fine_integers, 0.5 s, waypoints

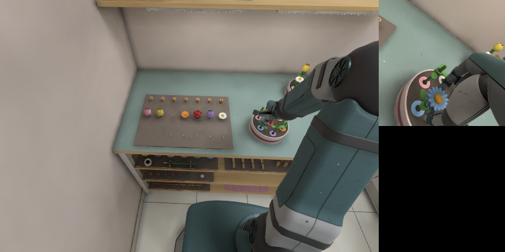R 548 -84 129, 0 0 -100, 98 -20 0, 24, tips 15 19 124, 15 73 125, 7 44 71. Camera 11 183 790, 56 8 -82, 14 -99 0
54764,-8427,12891,24337,19846,30,2422,1532,1902,12415,1494,7285,12518,670,4363,7148

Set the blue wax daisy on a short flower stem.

54697,-8370,12781,24308,19907,35,2620,1520,1697,12416,1493,7489,12520,666,4363,7193
